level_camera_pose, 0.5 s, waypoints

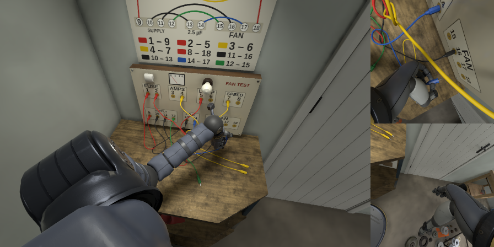R 361 568 -24, -7 99 -13, 68 14 72, 96, tips 15 -12 123, 21 106 124, 4 106 125, -13 107 122, -28 104 102. L 209 623 505, 83 50 23, 55 -82 -18, 1, tips 18 -35 105, 18 -57 107, 7 -45 62, -10 -43 56, -22 -41 51. Base. Head 49 46. Camera 728, 0 72 70, 100 0 0
R590642244493599487568514572096t500500500i500500500m500500500r500500500l500500500 L552656376583550523555418482001t500500500i500500500m500500500r500500500l500500500 B500500500 E500500

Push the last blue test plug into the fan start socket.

L554659389582545534551414492000t501493496i502507496m500501501 E499500
